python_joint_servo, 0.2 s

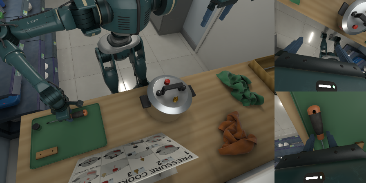R joints 102 97 -124 113 -100 71 -60, 301 -468 854, -1 0 -100, 98 -21 -1, 40. L joints 151 56 -119 110 -53 102 -131, 353 267 1209, 0 0 -100, 0 -100 0, 110. Torso joints 408. Base. Camera 677 -347 1552, -41 31 -86, 51 86 7
right.servo_j([1.774, 1.694, -2.165, 1.975, -1.750, 1.233, -1.042])
right.gripper.move(0.040)
left.servo_j([2.631, 0.977, -2.078, 1.912, -0.919, 1.781, -2.285])
left.gripper.move(0.110)
torso.move(0.408)
base.move(0.000, 0.000, 0.000)

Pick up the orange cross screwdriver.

right.servo_j([1.750, 1.674, -2.187, 1.960, -1.760, 1.183, -1.033])
